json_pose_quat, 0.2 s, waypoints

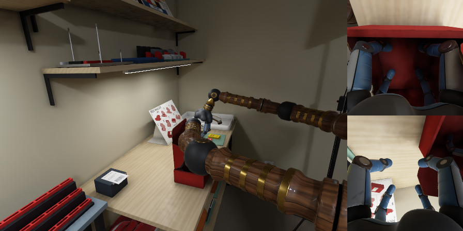R 903 -387 953, 34 30 -89, 43 80 43, 95, tips 0 -58 179, 57 0 179, 0 57 179, -57 0 179. L 770 -161 821, 0 -1 -100, 50 86 -1, 96, tips 0 58 179, 58 0 178, 0 -57 179, -57 0 179. Base. Camera 270 630 1439, 60 -75 -29, -79 -61 -4
{"right": {"position": [0.903, -0.387, 0.953], "rotation": [0.128, 0.255, 0.939, 0.192], "gripper": 0.095, "thumb": [0.000, -0.058, 0.179], "index": [0.057, 0.000, 0.179], "middle": [0.000, 0.057, 0.179], "ring": [-0.057, 0.000, 0.179]}, "left": {"position": [0.770, -0.161, 0.821], "rotation": [0.000, -0.260, -0.966, 0.003], "gripper": 0.096, "thumb": [0.000, 0.058, 0.179], "index": [0.058, 0.000, 0.178], "middle": [0.000, -0.057, 0.179], "ring": [-0.057, 0.000, 0.179]}, "base": [0.000, 0.000, 0.000]}

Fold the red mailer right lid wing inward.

{"right": {"position": [0.875, -0.379, 0.952], "rotation": [0.130, 0.256, 0.938, 0.193], "gripper": 0.096, "thumb": [0.000, -0.058, 0.178], "index": [0.058, 0.000, 0.179]}, "left": {"position": [0.769, -0.161, 0.812], "rotation": [0.000, -0.260, -0.966, 0.002], "gripper": 0.098, "index": [0.060, -0.001, 0.180], "middle": [0.000, -0.059, 0.179], "ring": [-0.060, 0.000, 0.180]}, "base": [0.000, 0.000, 0.001]}
